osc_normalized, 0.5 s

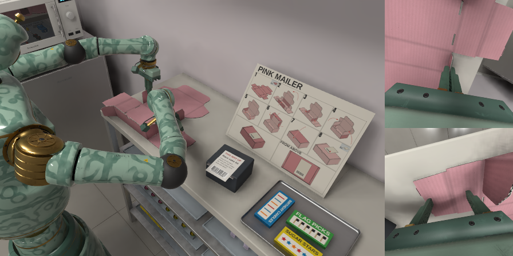R 530 -180 17, 21 1 -98, -1 100 1, 80. L 636 111 54, -11 0 -99, -2 100 0, 2. Base. Camera 14 -836 775, 52 56 -65, 72 -69 0

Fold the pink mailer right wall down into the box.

[0.042, 0.031, -0.020, 0.000, 0.000, 0.000, -0.45, -0.002, 0.029, 0.030, 0.006, -0.219, 0.005, 1.00, 0.000, 0.000, 0.000]
